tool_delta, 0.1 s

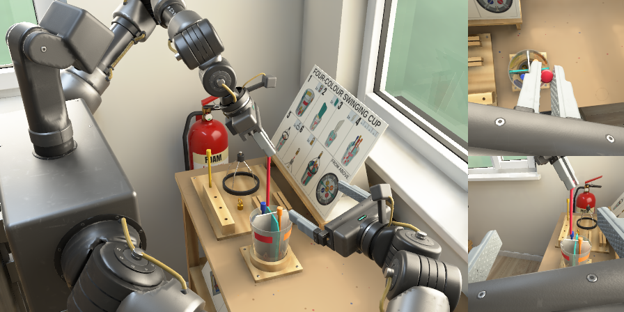R 149 580 784, -56 7 83, 82 -14 56, 110. L 68 604 1022, 53 85 1, 3 0 -100, 12. Base. Camera 947, -1 52 85, 100 2 0

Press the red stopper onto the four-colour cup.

R500500500 L500500501500500500488 B500500500
